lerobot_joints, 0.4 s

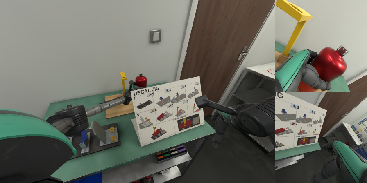R joints 38 23 -38 129 18 -112 48, 424 -75 236, 0 0 -100, 100 0 0, 96, tips 15 -12 123, 21 106 124, 4 106 125, -13 107 122, -28 104 102. L joints 46 39 -55 53 135 23 11, 725 383 109, 88 -39 -27, -40 -91 -1, 82, tips 15 1 125, 21 -98 127, 4 -92 125, -12 -93 122, -28 -94 107. Torso joints 332. Base. Head 30 34. Camera 97 44 583, 69 41 -60, 50 -87 -2
{"right_j1.pos": 38.2, "right_j2.pos": 22.6, "right_j3.pos": -38.2, "right_j4.pos": 128.5, "right_j5.pos": 18.1, "right_j6.pos": -112.0, "right_j7.pos": 47.8, "right_grip.pos": 100, "right_thumb_x.pos": 15.0, "right_thumb_y.pos": -12.0, "right_thumb_z.pos": 123.1, "right_index_x.pos": 21.1, "right_index_y.pos": 105.6, "right_index_z.pos": 124.2, "right_middle_x.pos": 4.0, "right_middle_y.pos": 106.3, "right_middle_z.pos": 125.3, "right_ring_x.pos": -12.5, "right_ring_y.pos": 106.7, "right_ring_z.pos": 121.6, "right_little_x.pos": -28.1, "right_little_y.pos": 104.4, "right_little_z.pos": 102.2, "left_j1.pos": 45.5, "left_j2.pos": 38.6, "left_j3.pos": -54.8, "left_j4.pos": 53.2, "left_j5.pos": 135.4, "left_j6.pos": 22.9, "left_j7.pos": 11.2, "left_grip.pos": 85, "left_thumb_x.pos": 15.0, "left_thumb_y.pos": 1.4, "left_thumb_z.pos": 124.7, "left_index_x.pos": 20.7, "left_index_y.pos": -98.4, "left_index_z.pos": 126.5, "left_middle_x.pos": 4.1, "left_middle_y.pos": -92.4, "left_middle_z.pos": 125.2, "left_ring_x.pos": -12.4, "left_ring_y.pos": -93.1, "left_ring_z.pos": 121.6, "left_little_x.pos": -28.1, "left_little_y.pos": -94.5, "left_little_z.pos": 106.9, "t1.pos": 331.6, "forward.pos": 0.0, "left.pos": 0.0, "turn_left.pos": 0.0, "pan.pos": 29.8, "tilt.pos": 34.4}

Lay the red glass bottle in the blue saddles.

{"right_j1.pos": 38.2, "right_j2.pos": 22.7, "right_j3.pos": -38.2, "right_j4.pos": 128.7, "right_j5.pos": 18.1, "right_j6.pos": -112.0, "right_j7.pos": 47.8, "right_grip.pos": 100, "right_thumb_x.pos": 14.9, "right_thumb_y.pos": -12.0, "right_thumb_z.pos": 123.1, "right_index_x.pos": 21.1, "right_index_y.pos": 105.6, "right_index_z.pos": 124.3, "right_middle_x.pos": 3.9, "right_middle_y.pos": 106.3, "right_middle_z.pos": 125.3, "right_ring_x.pos": -12.6, "right_ring_y.pos": 106.7, "right_ring_z.pos": 121.6, "right_little_x.pos": -28.2, "right_little_y.pos": 104.3, "right_little_z.pos": 102.2, "left_j1.pos": 45.6, "left_j2.pos": 39.6, "left_j3.pos": -55.1, "left_j4.pos": 54.8, "left_j5.pos": 137.6, "left_j6.pos": 23.5, "left_j7.pos": 9.4, "left_grip.pos": 69, "left_thumb_x.pos": 16.0, "left_thumb_y.pos": -31.6, "left_thumb_z.pos": 123.2, "left_index_x.pos": 20.8, "left_index_y.pos": -85.5, "left_index_z.pos": 128.2, "left_middle_x.pos": 4.0, "left_middle_y.pos": -79.9, "left_middle_z.pos": 124.2, "left_ring_x.pos": -12.4, "left_ring_y.pos": -88.8, "left_ring_z.pos": 121.6, "left_little_x.pos": -28.1, "left_little_y.pos": -94.5, "left_little_z.pos": 106.9, "t1.pos": 331.6, "forward.pos": 0.0, "left.pos": 0.1, "turn_left.pos": 0.0, "pan.pos": 29.8, "tilt.pos": 34.4}
